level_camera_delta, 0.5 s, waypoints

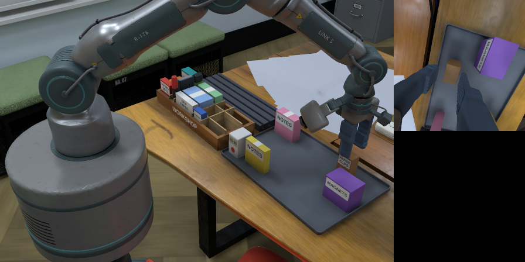R 365 703 882, -1 100 0, -83 -1 -56, 43. Base. Camera 1556, -2 58 82, 100 3 0

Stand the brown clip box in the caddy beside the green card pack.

R502524502500500500500 B500500500
